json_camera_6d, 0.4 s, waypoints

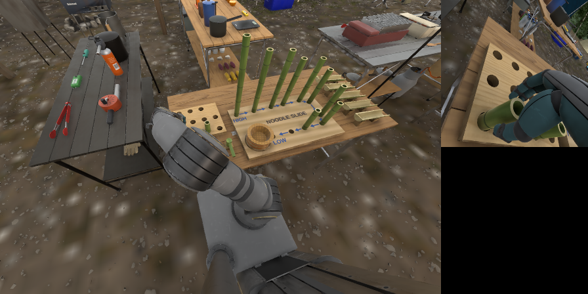R -192 -89 711, 0 52 85, 15 -84 51, 41, tips 13 13 105, 17 66 105, 4 66 106. Base. Head -17 59. Camera 653, 0 -52 -85
{"arm": {"position": [-0.192, -0.089, 0.711], "rotation": [-0.988, -0.130, 0.083, 0.154, -0.845, 0.512], "gripper": 0.041, "thumb": [0.013, 0.013, 0.105], "index": [0.017, 0.066, 0.105], "middle": [0.004, 0.066, 0.106]}, "base": [0.000, 0.000, 0.000], "head": [-0.299, 1.026]}

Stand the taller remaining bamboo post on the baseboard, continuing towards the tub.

{"arm": {"position": [-0.191, -0.082, 0.722], "rotation": [-0.988, -0.131, 0.080, 0.154, -0.845, 0.512], "gripper": 0.041, "thumb": [0.013, 0.012, 0.105], "index": [0.017, 0.066, 0.105], "middle": [0.004, 0.066, 0.106]}, "base": [0.000, 0.000, 0.000], "head": [-0.296, 1.027]}
